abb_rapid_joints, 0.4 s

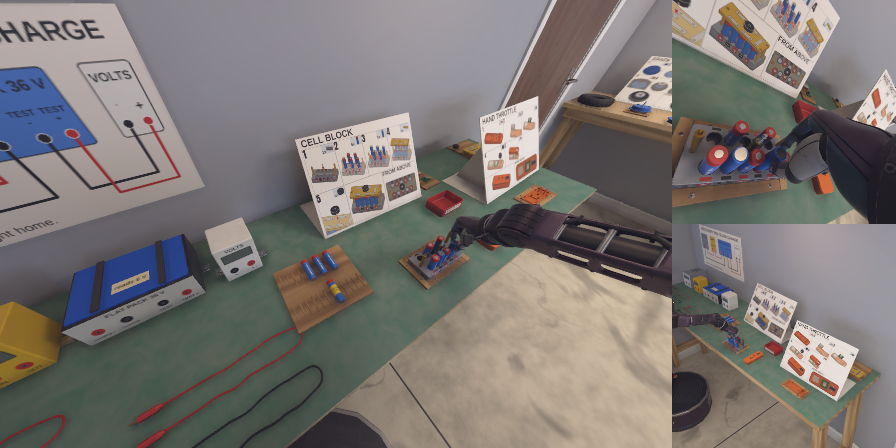R joints 101 57 -118 101 61 -40 52, 564 -230 80, 5 2 -100, 98 17 5, 6, tips 12 26 105, 13 52 106, 6 37 57, -9 35 51, -18 33 46. Torso joints 652. Base. Camera 132 11 527, 70 12 -70, 17 -99 0
MoveAbsJ [101.2,56.8,-117.8,101.1,60.9,-40.0,51.9], vmax, fine, tool0;
g_MoveTo 6.1;
Set_thumb [12.3,26.0,104.7];
Set_index [13.2,52.3,105.7];
Set_middle [5.6,37.0,56.5];
Set_ring [-8.5,34.6,50.8];
Set_little [-18.2,33.4,46.0];
Set_torso [652.2];
Set_base [0.0,0.0,0.0];

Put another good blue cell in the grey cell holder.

MoveAbsJ [99.6,56.7,-117.7,100.8,59.0,-39.1,53.1], vmax, fine, tool0;
g_MoveTo 0.0;
Set_thumb [12.9,31.3,103.4];
Set_index [13.8,47.2,104.5];
Set_middle [5.6,37.0,56.7];
Set_ring [-8.6,34.6,50.8];
Set_little [-17.9,33.4,46.0];
Set_base [0.1,0.1,0.0];
